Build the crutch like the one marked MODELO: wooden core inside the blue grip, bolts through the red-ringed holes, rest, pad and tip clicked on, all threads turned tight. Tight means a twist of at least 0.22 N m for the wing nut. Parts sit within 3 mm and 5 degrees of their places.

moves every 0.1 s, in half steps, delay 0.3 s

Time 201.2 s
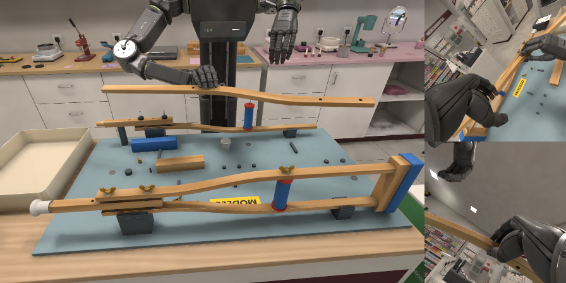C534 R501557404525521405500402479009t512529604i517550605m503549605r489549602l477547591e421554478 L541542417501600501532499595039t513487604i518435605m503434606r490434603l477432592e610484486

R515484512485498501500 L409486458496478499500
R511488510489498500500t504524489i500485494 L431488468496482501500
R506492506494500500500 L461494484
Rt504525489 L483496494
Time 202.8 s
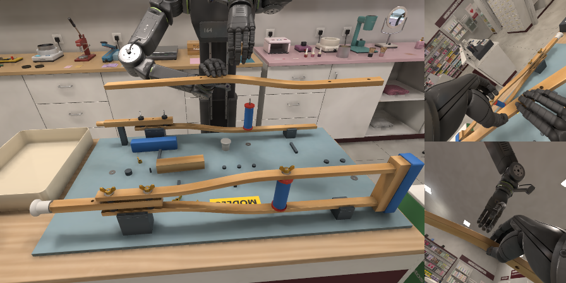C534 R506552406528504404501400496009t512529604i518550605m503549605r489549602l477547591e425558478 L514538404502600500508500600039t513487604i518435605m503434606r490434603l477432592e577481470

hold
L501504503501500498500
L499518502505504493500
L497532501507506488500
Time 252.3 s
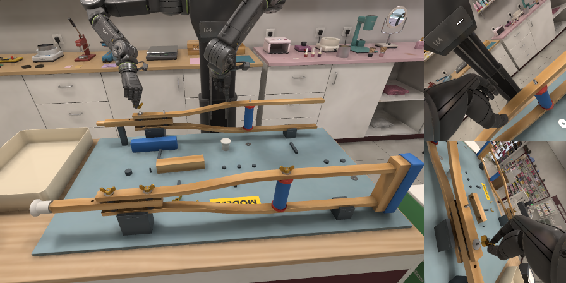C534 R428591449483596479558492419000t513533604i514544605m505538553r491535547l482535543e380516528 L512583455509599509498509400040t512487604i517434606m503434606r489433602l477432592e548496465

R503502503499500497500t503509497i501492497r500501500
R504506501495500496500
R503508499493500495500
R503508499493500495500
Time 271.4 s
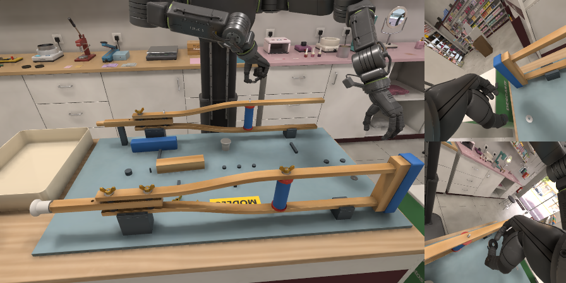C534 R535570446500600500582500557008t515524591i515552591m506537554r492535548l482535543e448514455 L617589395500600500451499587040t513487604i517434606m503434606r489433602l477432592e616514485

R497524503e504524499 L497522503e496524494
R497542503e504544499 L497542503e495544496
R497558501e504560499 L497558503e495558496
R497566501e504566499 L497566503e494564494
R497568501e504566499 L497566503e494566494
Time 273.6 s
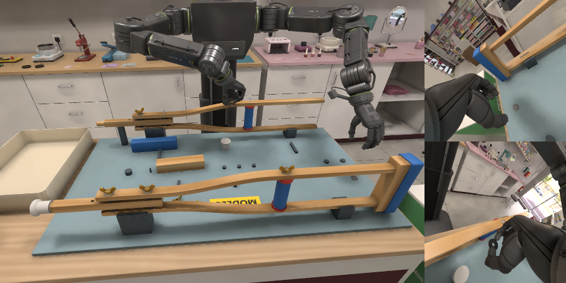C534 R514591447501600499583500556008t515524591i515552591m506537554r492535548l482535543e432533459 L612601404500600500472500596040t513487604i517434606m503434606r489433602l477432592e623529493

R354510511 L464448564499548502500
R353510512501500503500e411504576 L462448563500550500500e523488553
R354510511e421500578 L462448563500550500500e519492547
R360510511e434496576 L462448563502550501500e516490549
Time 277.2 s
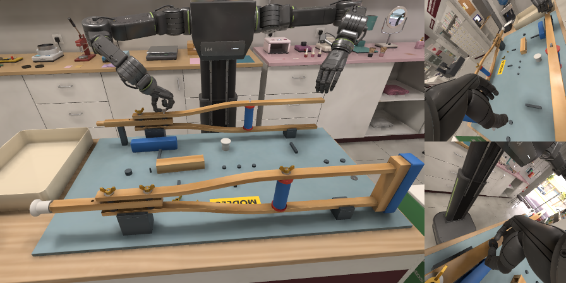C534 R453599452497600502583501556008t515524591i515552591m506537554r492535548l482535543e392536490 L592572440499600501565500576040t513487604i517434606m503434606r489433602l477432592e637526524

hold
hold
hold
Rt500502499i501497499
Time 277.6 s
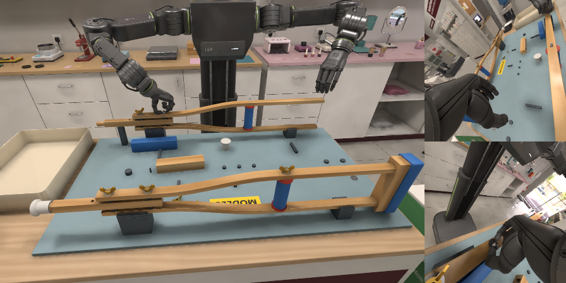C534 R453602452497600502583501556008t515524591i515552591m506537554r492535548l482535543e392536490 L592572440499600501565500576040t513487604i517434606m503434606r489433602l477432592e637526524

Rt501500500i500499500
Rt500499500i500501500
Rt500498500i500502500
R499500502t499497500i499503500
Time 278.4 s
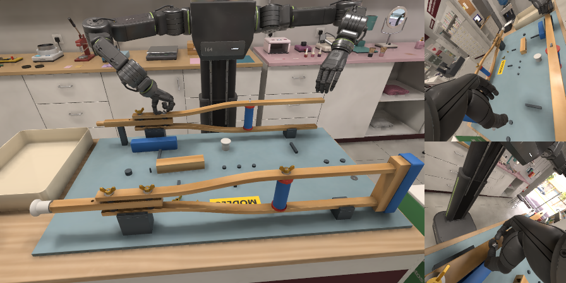C534 R453602452497600502583501556012t514521591i515554591m506537554r492535548l482535543e392536490 L592572440499600501565500576040t513487604i517434606m503434606r489433602l477432592e637526524

Ri499505500m500500505l501497503
R499496502r500499503l501498503
R499488502t500503499i500498500m500500503r500500503l500499503
R499476502t501510497i501490497m500500499r500500501l500501501
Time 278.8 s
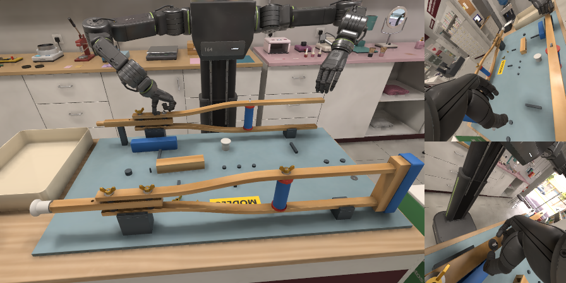C534 R453602452497600502583501556020t513517591i514562591m506537559r492534552l482534546e392536490 L592572440499600501565500576040t513487604i517434606m503434606r489433602l477432592e637526524

R501464503t502518494i503482494m500500497r500501498l500501499
R501466503t500498501i500500501m500500501r500500501l500500501
R499476502
R499490502t499489503m500500502
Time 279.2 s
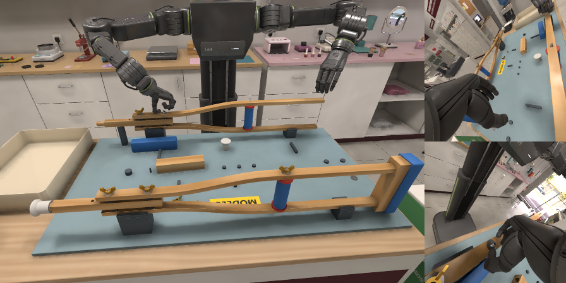C534 R453599452497600502583501556012t514523589i514558589m506537561r492534554l482533549e392536490 L592572440499600501565500576040t513487604i517434606m503434606r489433602l477432592e637526524

Rm500500501
L499498502
hold
hold
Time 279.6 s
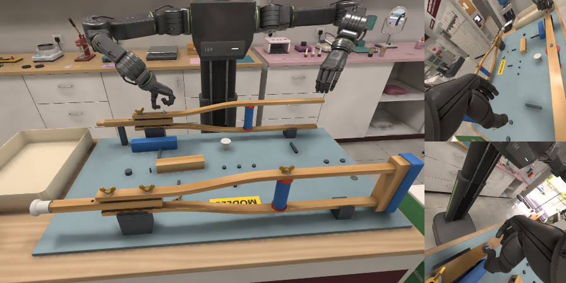C534 R453596452497600502583501556016t514519590i514560591m506536562r492533555l482533550e392535491 L592572440499600501565500576040t513487604i517434606m503434606r489433602l477432592e637526524

Rt500498504i499503505
Rt501491511i498512512
Rt500480513i498522512
Rt501476509i500521507
Rt499481503i501515501
Rt499490499
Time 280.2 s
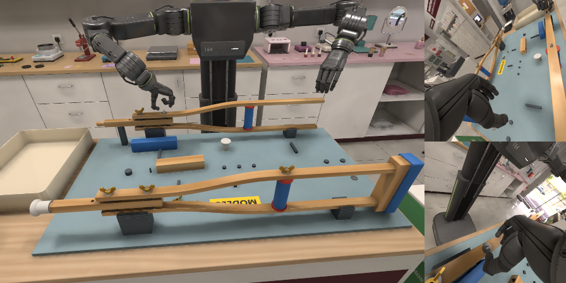C534 R453596452497600502583501556027t514513598i512569601m506536563r492533556l482533550e392535491 L592572440499600501565500576040t513487604i517434606m503434606r489433602l477432592e637526524

hold
Ri500501500
R500496500500502500500t499506501i500498501
R503486486498508499500t499512501i500492501
R507476469496516501500t500515501i500488501e506488489
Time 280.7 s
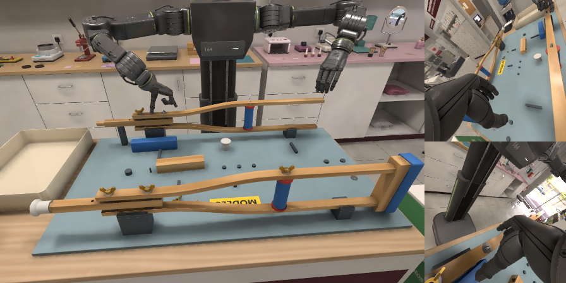C534 R453596452497600502583501556060t513490603i513589604m506536563r492533556l482533550e392535491 L592572440499600501565500576040t513487604i517434606m503434606r489433602l477432592e637526524

R511476447492528499500t500512500i500488500e511486483
R515484429490536498500t500511500i500488500
R517492417488542498500t500513500i500487500
R520496409488546498500t500513500i500487500
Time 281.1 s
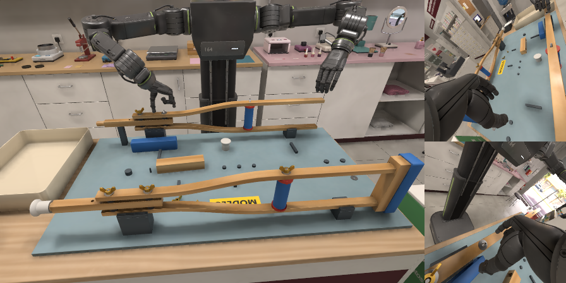C534 R454593448497600501586502552042t513503605i513578605m506536563r492533556l482533550e392534490 L592572440499600500565500576040t513487604i517434606m503434606r489433602l477432592e637526524

R519498407488548498500t500510500i500488500
R520498405488550498500t500508500i500489500
R520498405488548498500t500504499i500494499e527498467
R522498406486548497500t502522492i503478492m500500498r500500498l500501498e529494466
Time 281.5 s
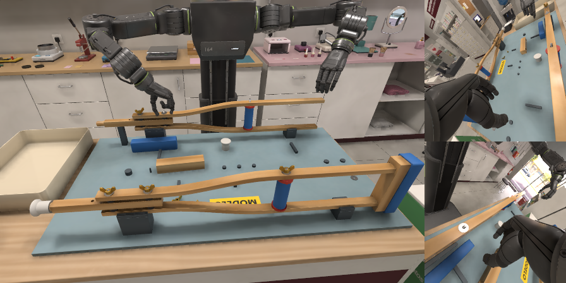C534 R457592434498600496596503529019t513518605i513563605m506536563r492533556l482533550e395533486 L592572440499600501565500576040t513487604i517434606m503434606r489433602l477432592e637526524

R522498406486548497500t500503500i500498500m499500500r499500500l501500500
R522500406486550497500t501512496i502488496m500500499r500500499l500500499
R522500406486550497500t499492503i498509503m500500501r500500501l500500501
R522500406486548497500i499507502
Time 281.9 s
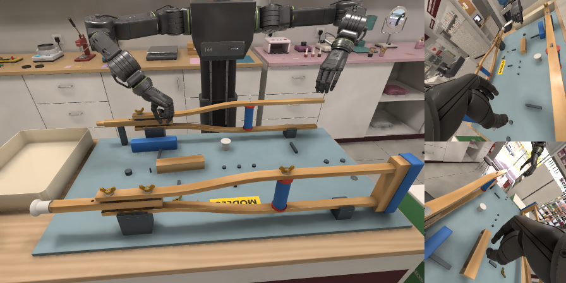C534 R460592417497599490600503501000t513532602i514545602m506536562r492534555l482533549e399533481 L592572440499600500565500576040t513487604i517434606m503434606r489433602l477432592e637526524

R522498406485548499500e547492458
R522498406485548499500e554488458
R522498406485550499500
R522502406486548497500
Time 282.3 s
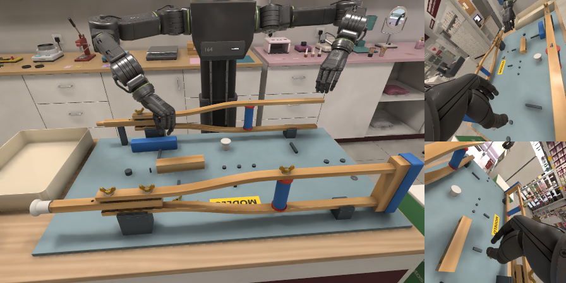C534 R464592401495599485596501473004t513527604i513552605m505536562r492533555l482533550e405533475 L592572440499600500565500576040t513487604i517434606m503434606r489433602l477432592e637526525

R521516408488548498500
R520538411488546498500
R517576430490538498500
R511608451492526499500e577560470
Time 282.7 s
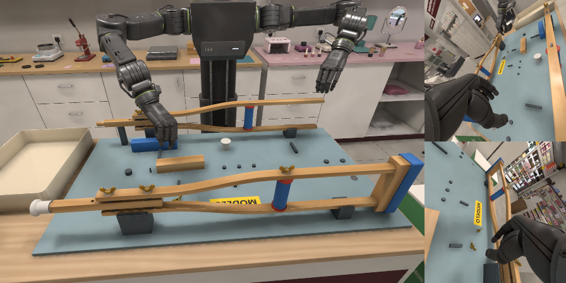C534 R467592384491598480585497447007t513525604i513553605m505536563r492533555l482533550e414531467 L592572440499600500565500576040t513487604i517434606m503434606r489433602l477432592e637526525

R507624470494516500500
R502622482496510501500
R502602490496508501500
R502578494
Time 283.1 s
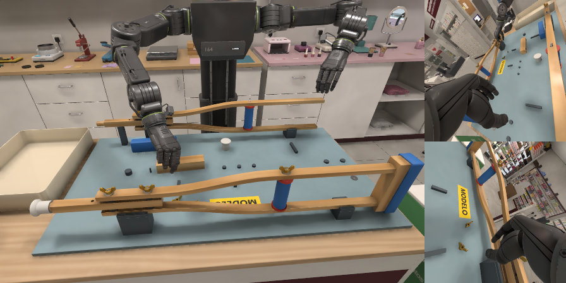C534 R470605372487597479572494431007t513525604i513553605m505536563r492533555l482533550e427537461 L592572440499600501565500576040t513487604i517434606m503434606r489433602l477432592e637526525

R500546500497504501500
R499522502
hold
hold
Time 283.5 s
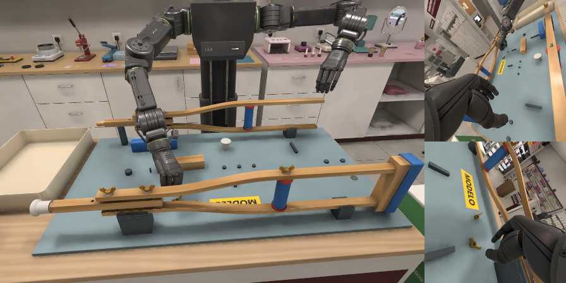C534 R470622369486596477569493428007t513525604i513553605m505536563r492533555l482533550e436549459 L592572440499600500565500576040t513487604i517434606m503434606r489433602l477432592e637526525

hold
hold
hold
R500498506
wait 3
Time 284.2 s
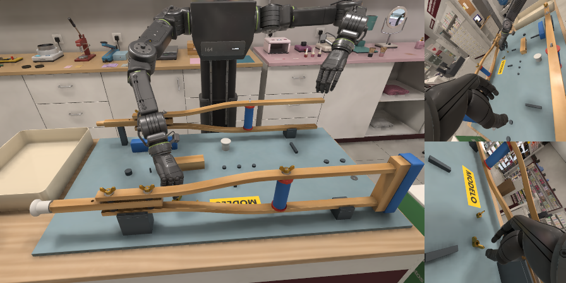C534 R470624369486596477568493427007t513525604i513553605m505536563r492533555l482533550e438552459 L592572440499600501565500576040t513487604i517434606m503434606r489433602l477432592e637526525

R498510506
R498522506
R500528506498500499500
R500524506
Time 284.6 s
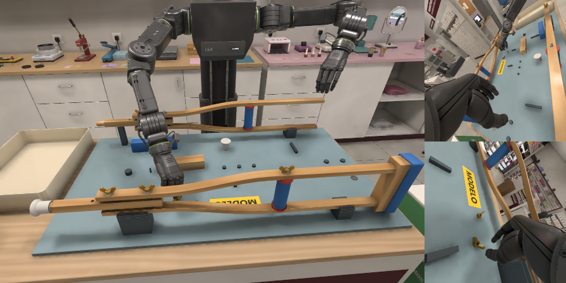C534 R470624369486596477568493427007t513525604i513553605m505536563r492533555l482533550e438552459 L592572440499600501565500576040t513487604i517434606m503434606r489433602l477432592e637526525

R498520506
R499516504
R499512504
hold
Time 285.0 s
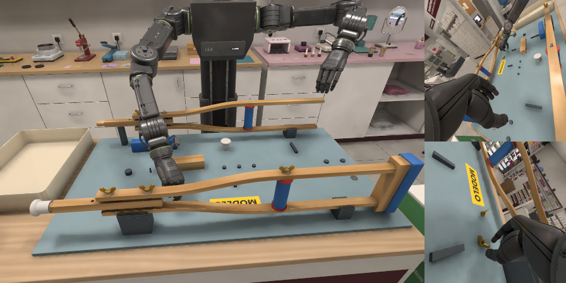C534 R470628370486596477568492427007t513525604i513553605m505536563r492533555l482533550e440555460 L592572440499600501565500576040t513487604i517434606m503434606r489433602l477432592e637526525

hold
Rt500503500i500499500
Rt500505500i500496500
Rt500505500
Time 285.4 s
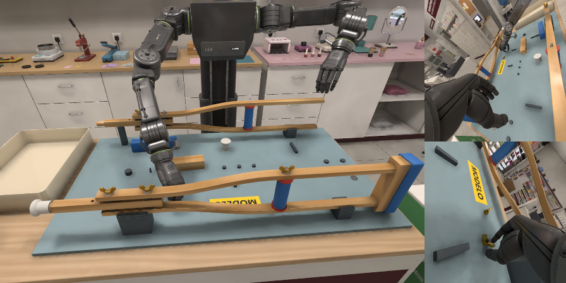C534 R470630369486596476568492427007t513525604i513553605m505536563r492533555l482533550e442558461 L592572440499600501565500576040t513487604i517434606m503434606r489433602l477432592e637526525

Rt500505500i500496500
Rt500504500i500496500
Rt500504500i501496500
Rt500504500i501496500
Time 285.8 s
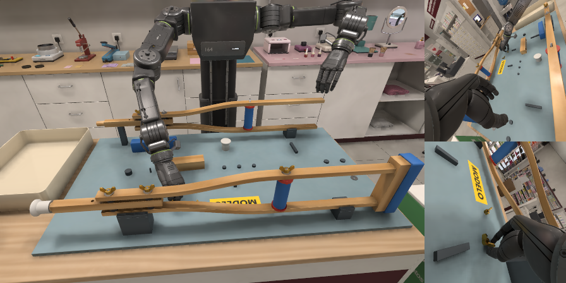C534 R470630369486596476568492427001t513530604i513550605m505536563r492533555l482533550e442558461 L592572440499600501565500576040t513487604i517434606m503434606r489433602l477432592e637526525

Rt500504500i501495500
Rt500504499i500496499
Rt501508496i501492496m500500498r500500498l500500498
Rt501508496i501491495m500500497l501500498
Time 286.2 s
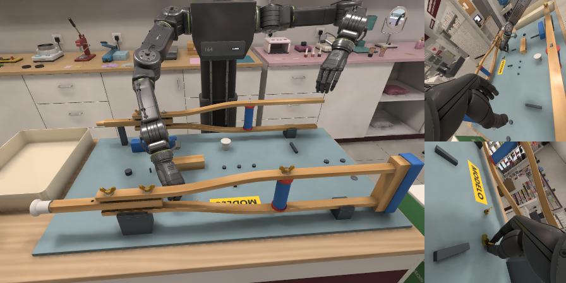C534 R470630369486596476568492427000t513533605i514547606m505536563r492533555l482533550e442558461 L592572440499600501565500576040t513487604i517434606m503434606r489433602l477432592e637526525

Rt501513496i502489496r500500497
Rm500500497l501500498
Rt502511497m500500497r500500498
Rr500500498l500500498
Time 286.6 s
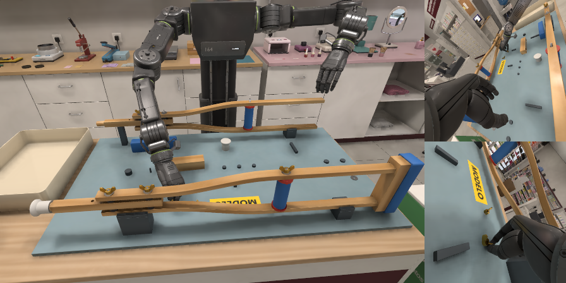C534 R470630369486596476568492427000t512534604i514545605m505536560r492533554l482533548e442558461 L592572440499600501565500576040t513487604i517434606m503434606r489433602l477432592e637526525

Rm500500497r500500498l500500498
hold
R498490506m500500497r500500498l500500498
R498478506
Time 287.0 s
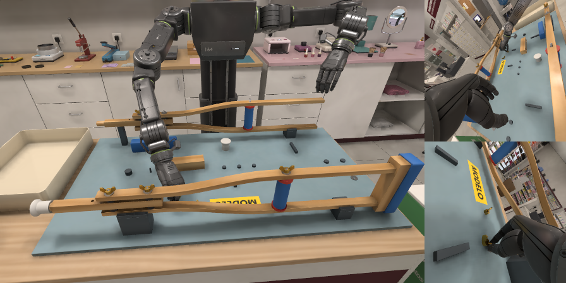C534 R470630369486596476568492427000t512535605i514546606m505536557r492533551l482533546e442558461 L592572440499600501565500576040t513487604i517434606m503434606r489433602l477432592e637526525

R497466508
R498458510501498498500m500501499r500501499l500501499
R494448521500494500500e454450498
R491436537501488498500e434434506
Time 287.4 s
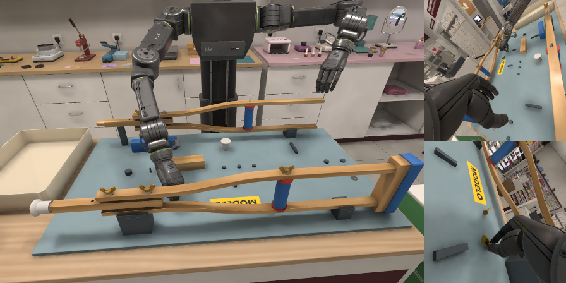C534 R470629369486596476568492427000t512535605i514546606m505537554r492533549l482533544e441557460 L592572440499600501565500576040t513487604i517434606m503434606r489433602l477432592e637526525

R486420557500482500500r499501499l500501499
R482404572503478499500
R480392584502474501500
R479386588503474499500
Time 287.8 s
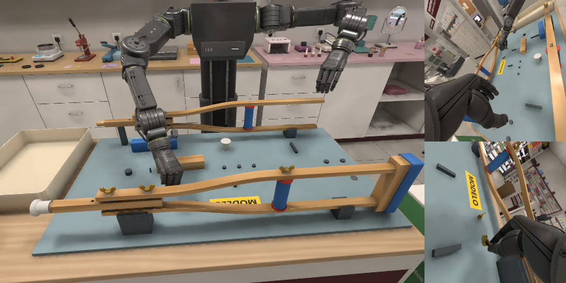C534 R469620373487596476571492430000t512535605i514546606m505537553r492534548l482534543e433548460 L592572440499600501565500576040t513487604i517434606m503434606r489433602l477432592e637526525

R478394596500470500500r500501499e407440562
R476408606501466498500
R473432620502460501500
R470458630503458499500
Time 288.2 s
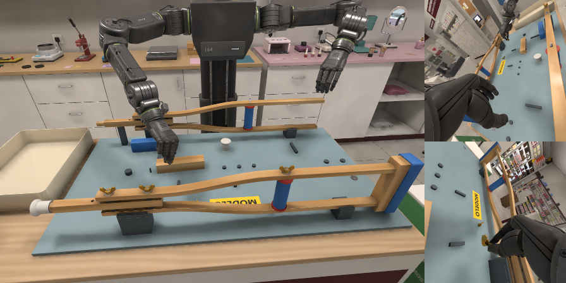C534 R466602386490596474580492441000t512535605i514546606m505537553r491535548l482535543e416534466 L592572440499600501565500576040t513487604i517434606m503434606r489433602l477432592e637526525

R467480637502454501500
R466492641503454499500
R466498641502452501500
R466500641503452499500
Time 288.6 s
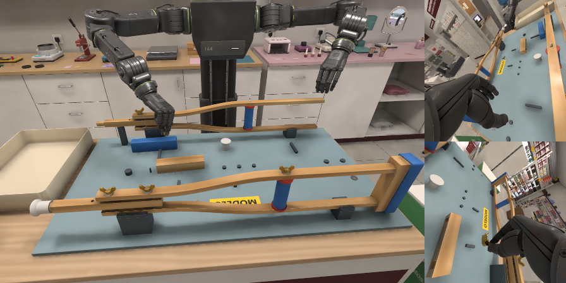C534 R462592406496596473591492460000t512535605i514546606m505537553r491536547l482535543e400529479 L592572440499600501565500576040t513487604i517434606m503434606r489433602l477432592e637525525

R468500635503454499500
R470500630503456499500
R474500612502462501500
R480498589500470500500
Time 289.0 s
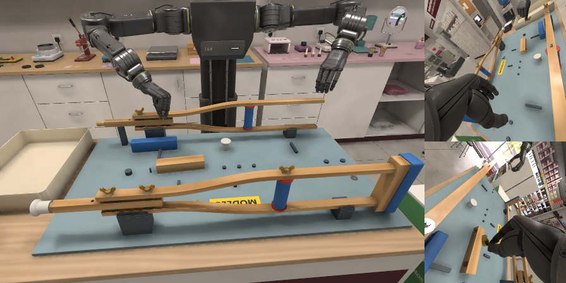C534 R457591429503596473599492486000t512535605i514546606m505537553r491536547l482535543e389532496 L592572440499600501565500576040t513487604i517434606m503434606r489433602l477432592e637525524

R486500561500480500500
R492500533t503510497i502488496r500501500
R497498514503494499500
R499498504
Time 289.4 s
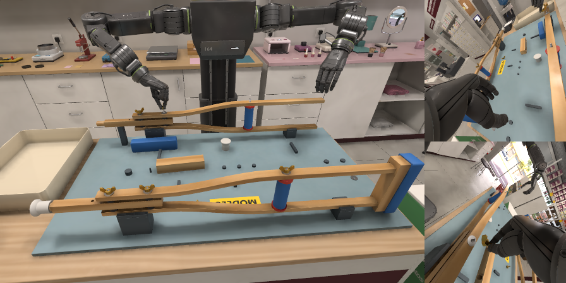C534 R453591447509596474600492506000t512535605i514546606m505537553r491536547l482535543e383533511 L592572440499600501565500576040t513487604i517434606m503434606r489433602l477432592e637525524

hold
hold
R501502503496500499500
R502506501495500496500
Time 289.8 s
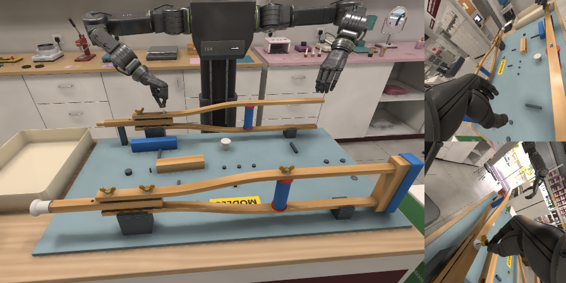C534 R453591449510596475599492510000t513534605i515545606m505537553r492536547l482535543e382533513 L592572440499600501565500576040t513487604i517434606m503434606r489433602l477432592e637525524

R502508501494500494500
R501508498494500494500
hold
hold
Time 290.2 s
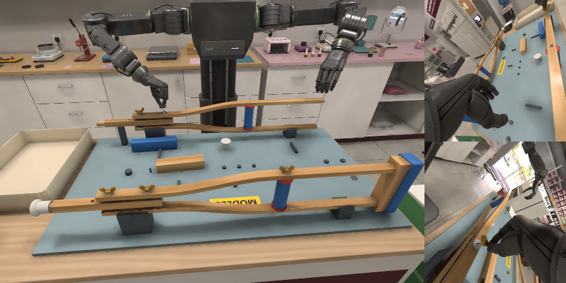C534 R453592449512596473599491510000t513534605i515545606m505537553r492536547l482535543e382533514 L592572440499600500565500576040t513487604i517434606m503434606r489433602l477432592e637525524

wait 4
R502500501
hold
hold
hold
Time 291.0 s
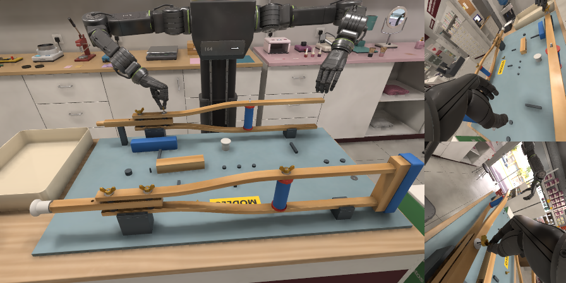C534 R453593449514595471599489510000t513534605i515545606m505537553r492536547l482535543e382534514 L592572440499600501565500576040t513487604i517434606m503434606r489433602l477432592e637525524

R499502504t503511496
R499504504
R499508504
R499510504
